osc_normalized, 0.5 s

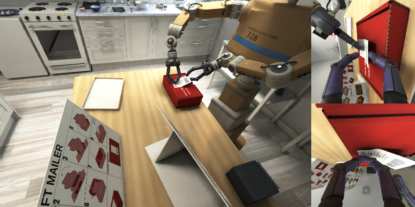R 529 -181 930, 22 62 -75, -95 33 -1, 0, tips 0 -5 144, 0 5 146. L 442 -152 956, 79 -38 -49, -48 13 -87, 21, tips 0 20 147, 0 -18 147. Base. Camera 1051 377 1465, -41 -58 -70, -85 52 6

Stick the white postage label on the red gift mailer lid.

[-0.004, 0.002, 0.003, 0.000, 0.000, 0.000, 1.00, 0.000, 0.000, 0.000, 0.000, 0.000, 0.000, -0.127, 0.031, 0.024, 0.000, 0.000, 0.000, 0.74, 0.000, 0.000, 0.000, 0.000, 0.000, 0.000, 0.000, 0.000, 0.000]
